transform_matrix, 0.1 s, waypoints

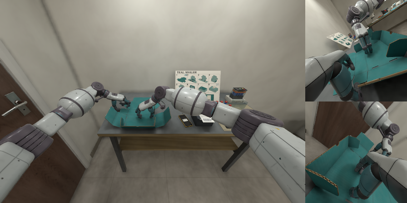R 819 53 24, 15 1 -99, 3 100 2, 59, tips 22 18 153, 30 97 154, 6 98 154. L 903 240 33, 5 -23 -97, -20 95 -24, 30, tips 23 -23 134, 25 -92 135, 8 -54 93. Base. Head 0 34. Camera 235 1 560, 83 0 -56, 0 -100 0
right matrix: -0.989 0.027 0.147 0.819 0.029 1.000 0.011 0.053 -0.147 0.015 -0.989 0.024; gripper: 0.059; thumb: 0.022 0.018 0.153; index: 0.030 0.097 0.154; middle: 0.006 0.098 0.154
left matrix: -0.979 -0.200 0.046 0.903 -0.205 0.951 -0.233 0.240 0.003 -0.237 -0.971 0.033; gripper: 0.030; thumb: 0.023 -0.023 0.134; index: 0.025 -0.092 0.135; middle: 0.008 -0.054 0.093
base: 0.000 0.000 0.000
head: -0.001 0.601

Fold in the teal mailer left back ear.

right matrix: -0.990 0.028 0.138 0.820 0.032 0.999 0.024 0.052 -0.137 0.028 -0.990 0.009; gripper: 0.062; thumb: 0.022 0.019 0.153; index: 0.030 0.103 0.155
left matrix: -0.978 -0.203 0.039 0.905 -0.207 0.959 -0.191 0.214 0.002 -0.195 -0.981 0.039; gripper: 0.026; thumb: 0.025 -0.027 0.132; middle: 0.008 -0.054 0.092
base: 0.000 0.000 -0.001
head: -0.004 0.601
